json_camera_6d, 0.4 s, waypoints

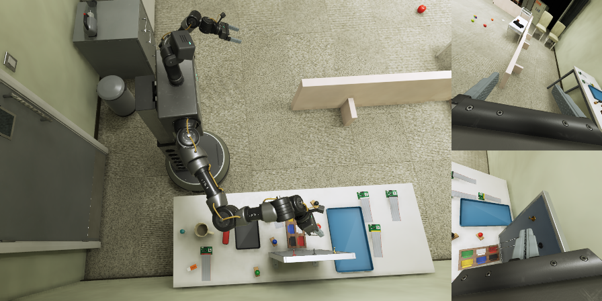R 408 357 1207, 67 65 36, -2 50 -87, 2. L 76 -709 1724, 92 13 38, 10 83 -54, 110. Base. Camera 1754, -2 -31 -95
{"right": {"position": [0.408, 0.357, 1.207], "rotation": [0.744, -0.573, -0.344, -0.019, 0.496, -0.868], "gripper": 0.002}, "left": {"position": [0.076, -0.709, 1.724], "rotation": [0.383, -0.538, -0.751, 0.104, 0.833, -0.543], "gripper": 0.110}, "base": [0.000, 0.000, 0.000]}

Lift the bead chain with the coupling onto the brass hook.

{"right": {"position": [0.408, 0.357, 1.207], "rotation": [0.744, -0.573, -0.344, -0.019, 0.496, -0.868], "gripper": 0.000}, "left": {"position": [0.076, -0.709, 1.724], "rotation": [0.383, -0.538, -0.751, 0.104, 0.833, -0.543], "gripper": 0.110}, "base": [0.000, 0.000, 0.001]}
